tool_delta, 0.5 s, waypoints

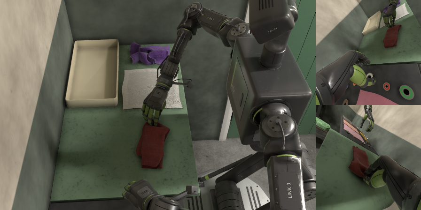R -13 1077 892, -19 90 -39, -37 -43 -82, 0, tips 16 34 124, 22 50 126, 3 50 127, -12 47 122, -27 49 109. L -42 977 499, -9 99 14, 55 17 -82, 50, tips 15 -14 125, 21 -79 126, 4 -80 126, -12 -80 122, -28 -81 110. Base. Camera 1959, 0 74 68, 100 0 0

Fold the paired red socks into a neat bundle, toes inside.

R499497497501500500567t499467500i499539500m500540499r499538501l499536501 L500500500500500500501t500500500i500500500m500500500r500500500l500500500 B500500500
